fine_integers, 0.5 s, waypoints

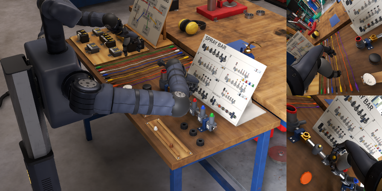R 615 -12 952, -1 1 -100, 96 27 -1, 25, tips 14 26 124, 25 67 125, 5 66 125, -10 41 57, -22 41 51. L 496 327 1062, 0 0 -100, -98 -18 0, 60, tips 15 -9 124, 24 -84 125, 6 -85 126, -10 -40 66, -21 -39 60. Base. Camera -232 -1348 1985, 35 76 -55, 89 -45 -5
61518,-1234,95201,-18898,-24980,-5,2517,1378,2643,12417,2457,6690,12508,546,6631,12527,-1012,4112,5674,-2167,4143,5129,49610,32680,106202,-24147,20071,-33,6035,1466,-896,12441,2393,-8398,12538,589,-8465,12550,-1027,-4021,6618,-2123,-3947,5979,0,0,0

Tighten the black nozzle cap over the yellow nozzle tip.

61569,-1213,95185,-26564,-16760,11,1032,1920,4914,11700,2274,5653,12231,556,5656,12134,-1003,4293,5577,-2119,4094,5167,49621,32719,106190,-24149,20076,-42,6012,1473,-904,12443,2391,-8416,12538,586,-8470,12546,-1032,-4022,6607,-2174,-3930,5924,-50,-2,-8
